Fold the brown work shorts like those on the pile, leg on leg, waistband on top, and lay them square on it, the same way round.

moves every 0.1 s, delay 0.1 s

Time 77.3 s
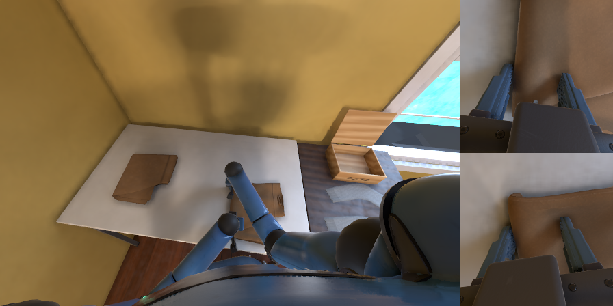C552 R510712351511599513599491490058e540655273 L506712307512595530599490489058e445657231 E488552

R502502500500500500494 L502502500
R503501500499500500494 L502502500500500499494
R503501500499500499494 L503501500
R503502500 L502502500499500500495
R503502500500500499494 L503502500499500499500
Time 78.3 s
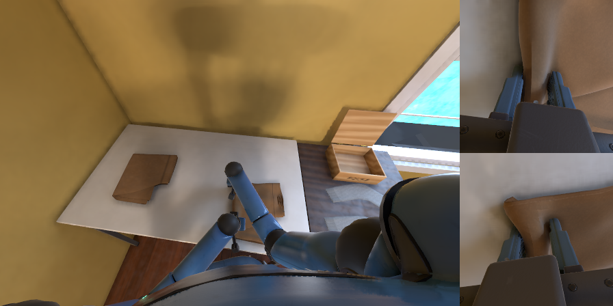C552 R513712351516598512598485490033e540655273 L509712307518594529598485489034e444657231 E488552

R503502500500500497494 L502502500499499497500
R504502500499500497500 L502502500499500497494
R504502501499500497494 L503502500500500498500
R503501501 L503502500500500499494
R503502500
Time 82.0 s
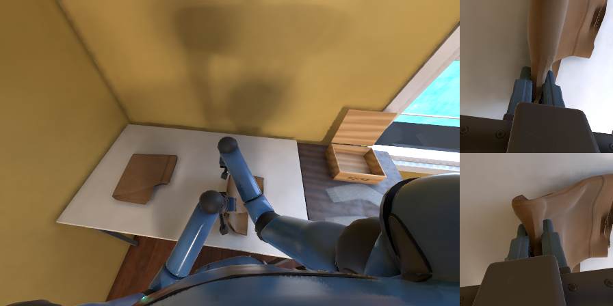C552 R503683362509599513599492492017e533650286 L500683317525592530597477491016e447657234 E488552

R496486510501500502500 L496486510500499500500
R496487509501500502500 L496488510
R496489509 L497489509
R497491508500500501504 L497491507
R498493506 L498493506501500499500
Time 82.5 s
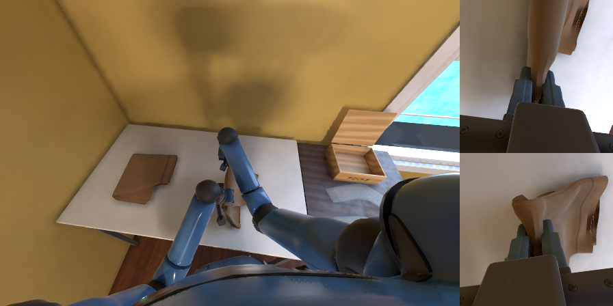C552 R501677367506599514600495491017e531647291 L497677322525592530597477492016e449657240 E488552

R498495504500500501500 L499495504
R499497502
L500498500
hold
hold
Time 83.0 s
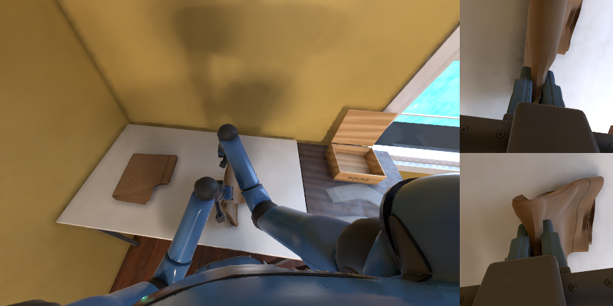C552 R500675369505599513600496492017e530646294 L497675324526592531597476492016e450657242 E488552

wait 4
B501502500
B503508500
B507516500
B512525500
B516533501
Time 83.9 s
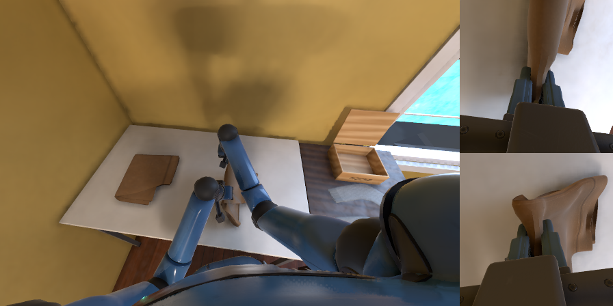C552 R499675369504599514600497491017e530646294 L496675324525592531597476492016e450657242 E488552

B519540501
B522546500
B524551500
B526555500
B527558500
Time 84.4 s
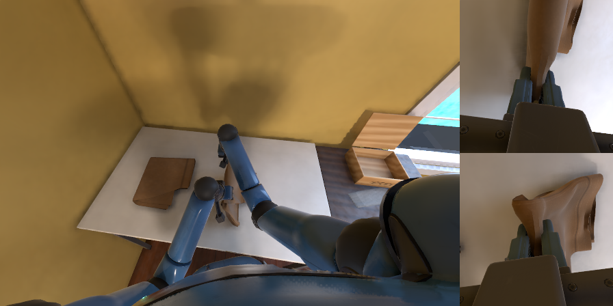C552 R500675369505599513600497492017e533646293 L497675324525592531597476492016e453656241 E488552

B528560501
B529562501
B529562500
B528560500
B527556501
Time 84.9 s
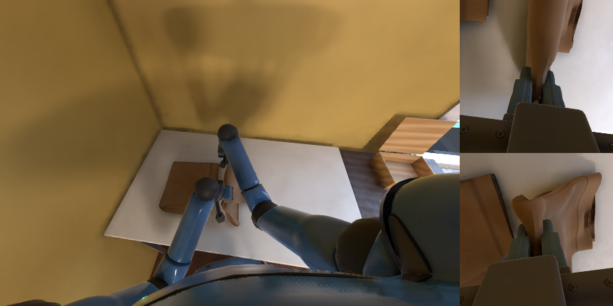C552 R500675369505599513600496492017e534646293 L497675324526592531597476492016e454656241 E488552

B525552501
B523548500
B520542500
B517535500
B513528500
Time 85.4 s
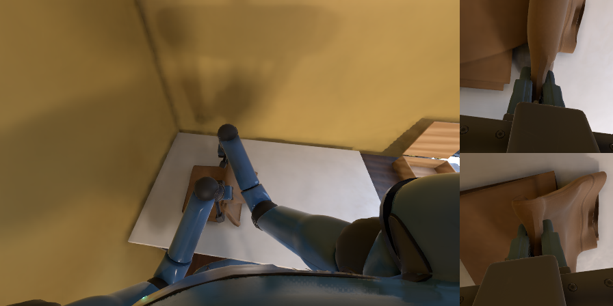C552 R501675369505599513600496492017e533646293 L497675324526592530597476492016e453656241 E488552

B509520500
B505511501
hold
hold
B500500500
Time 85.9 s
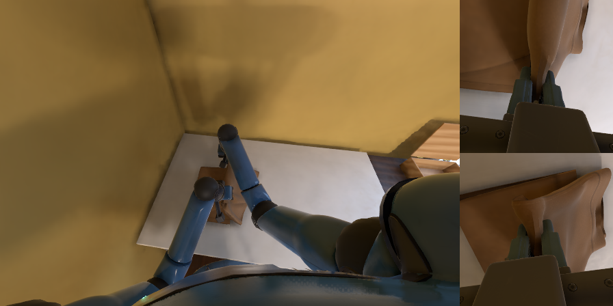C552 R501675369505599513600496491017e531646294 L497675324526592531597476492016e451656242 E488552

hold
hold
hold
hold
hold
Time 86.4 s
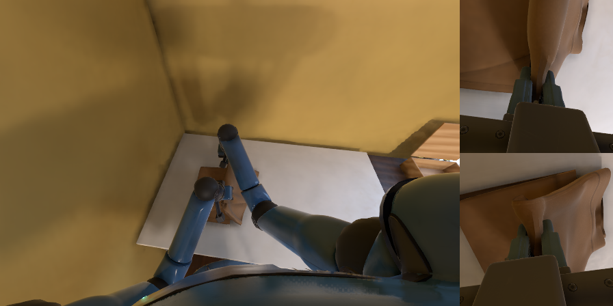C552 R501675369505599513600496492017e531646293 L497675324526592531597476492016e451656242 E488552

hold
hold
hold
hold
hold
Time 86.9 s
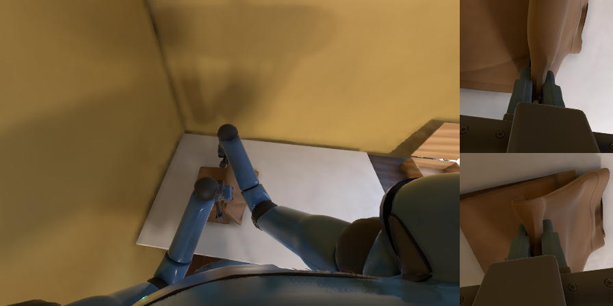C552 R500675369505599513600496492017e530646294 L497675324526592531597476492016e450656242 E488552

hold
hold
hold
hold
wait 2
R498502500 L498502500
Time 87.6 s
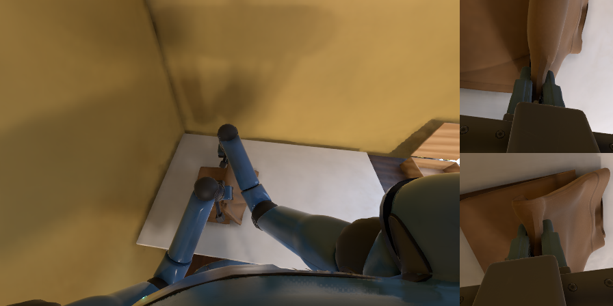C552 R500675369505599513600496492017e530646294 L497675324526592531597476492016e450656242 E488552

R495504500 L495504500
R494506500500500499500 L493506500
R493506500 L493506500
R493505500 L494506500
R494505500 L494505500500500501500
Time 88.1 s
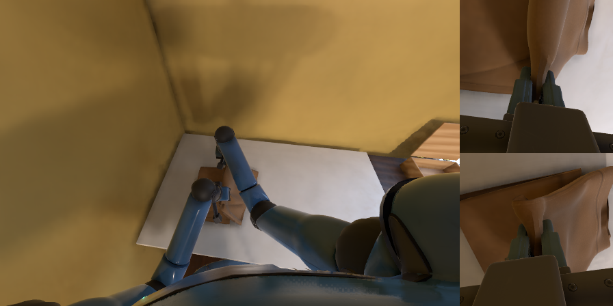C552 R497678369506599513600495491017e529645294 L494678324526592531597476492016e449657240 E488552

R494507500 L493506500
R492508501500500499500 L492508500
R491508501 L491509500
R491508500 L490508500
R491508500 L490508501500500501500
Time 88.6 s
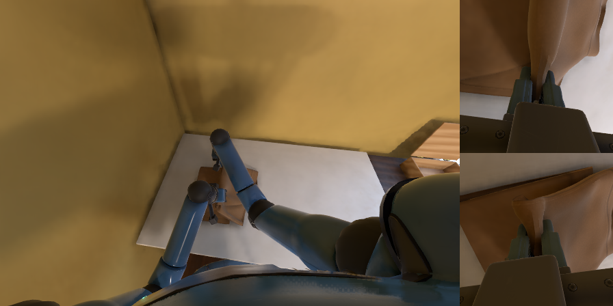C552 R493682369507599513599494491017e527645294 L490682324525592530597477492016e447657238 E488552

R491508500500500499500 L491508500
R491509500 L492508500
R491509500 L491509500
R491508501 L491509500
R491508501 L491508500500500501500
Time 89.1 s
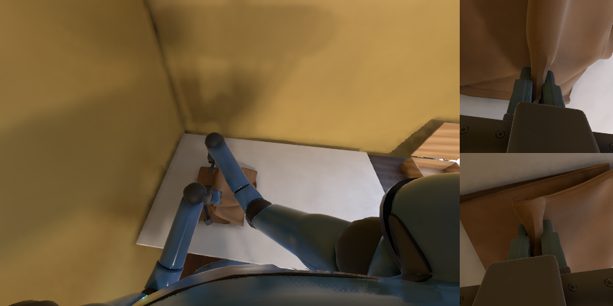C552 R488688369508599513599493491017e525644294 L485687325524592530597477492016e446657235 E488552

R491508500500500499500 L491508500
R491508500 L491508500
R491508501 L491508500
R492508500 L491509501499500501500
R491508500501500499500 L491509501
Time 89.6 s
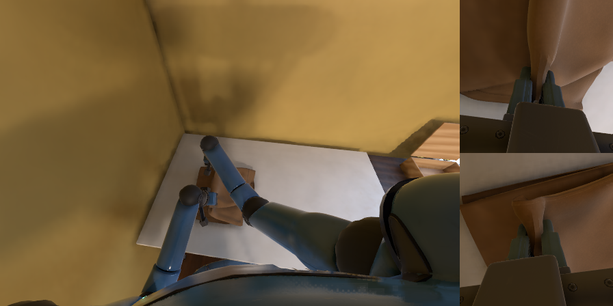C552 R484693370509599513599492491017e522642296 L480692325523593530597478492016e445657233 E488552

R491508500 L491508501
R491508501 L491508500
R491509500500500500500 L491508500
R491508500500500499500 L491508500500500501500
R491507500 L491508500
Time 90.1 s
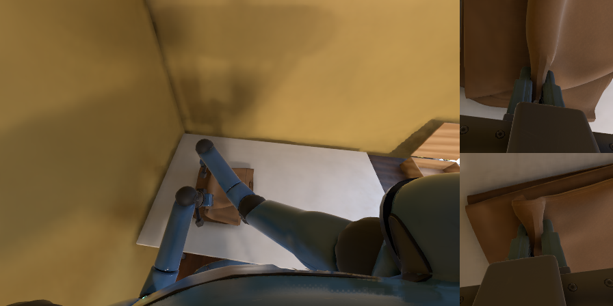C552 R479698370511599513599490491017e519640297 L475697326523593529597479492016e445657232 E488552

R492506501 L492506500
R494503501500500500500 L493503500
R494502501 L494502500500500501500
R493502500500500499500 L494503500
R493502500 L493503500500500501500
